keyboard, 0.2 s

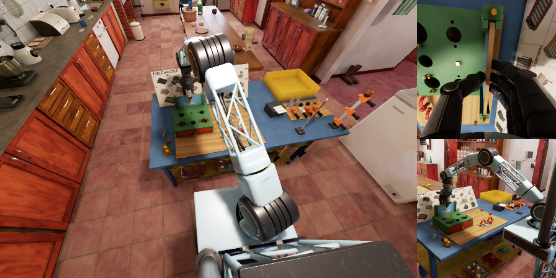R -142 683 861, -1 100 6, -21 -7 98, 3, tips 0 -14 176, 30 15 179, 0 13 179, -30 14 180. Base. Camera 861, 0 82 57, 100 0 0

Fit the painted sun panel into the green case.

> z108 thumb 0 -57 1 index 0 73 -17 middle 0 50 2 ring 0 75 -14
